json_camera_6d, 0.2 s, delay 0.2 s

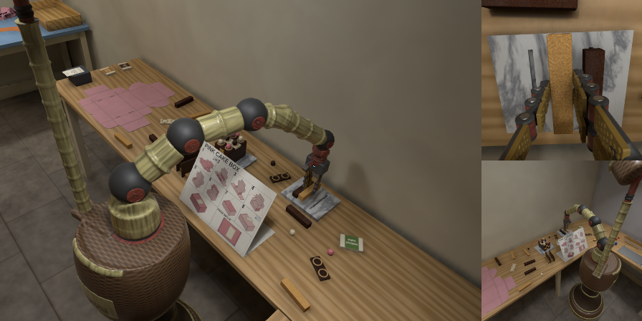R 315 126 1633, -7 76 65, -69 -51 52, 28. Base. Camera 1222, 7 -76 -65
{"arm": {"position": [0.315, 0.126, 1.633], "rotation": [-0.723, 0.407, -0.558, -0.687, -0.510, 0.518], "gripper": 0.028}, "base": [0.000, 0.000, 0.000]}

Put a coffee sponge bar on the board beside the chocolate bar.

{"arm": {"position": [0.329, 0.132, 1.657], "rotation": [-0.729, 0.402, -0.554, -0.680, -0.514, 0.522], "gripper": 0.027}, "base": [0.000, 0.000, 0.000]}
